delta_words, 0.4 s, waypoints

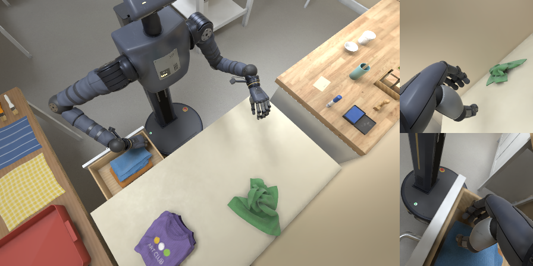R -360 1109 389, -19 98 3, 79 13 60, 34, tips 15 22 124, 21 72 125, 4 72 125, -13 72 121, -27 74 109. L 304 853 459, 15 77 -62, -19 64 75, 46, tips 15 -16 124, 21 -77 125, 4 -78 125, -12 -78 122, -28 -80 109. Base. Camera 1839, 2 92 38, 100 -2 0

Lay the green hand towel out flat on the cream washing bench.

R right 2 up 11 near 1 tipaway 0 open 1t500500500i500500500m500501499r501500500l500500500 L close 1t500500500i500500500m500501500r500501500l500500500 B500500500
